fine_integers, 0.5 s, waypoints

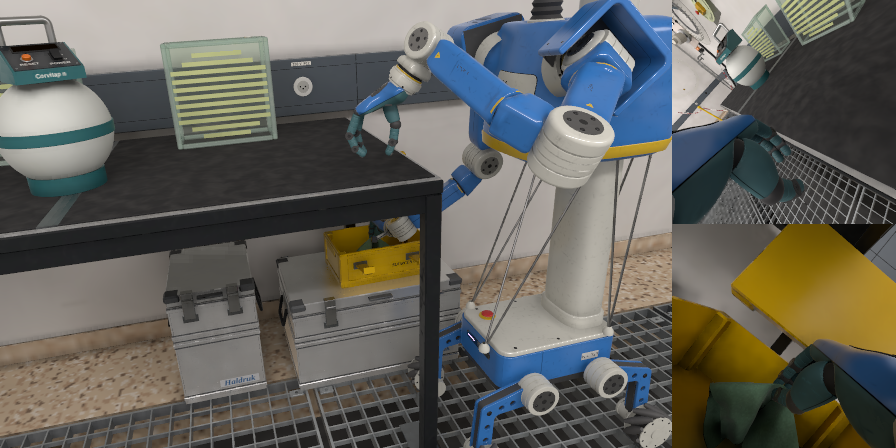R 315 -521 431, 11 -52 -84, 2 -85 53, 0, tips 16 41 123, 20 55 125, 5 53 124. L 502 117 919, 1 0 -100, -90 43 -1, 38, tips 15 -20 124, 21 -73 125, 4 -73 125. Base. Camera 818 1095 1172, -21 -90 -37, -97 25 -6
31470,-52110,43130,25817,678,1413,0,1564,4149,12302,2025,5460,12544,467,5256,12401,50176,11720,91865,-16748,26546,-87,3784,1470,-2022,12404,2121,-7304,12532,427,-7308,12508,0,0,0

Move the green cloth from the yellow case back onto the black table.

31317,-52023,43100,25826,677,1402,0,1697,5493,11784,1974,4199,12031,477,4955,12263,50183,11699,91865,-16748,26547,-89,3805,1483,-1998,12406,2117,-7310,12529,432,-7286,12504,1,-1,0
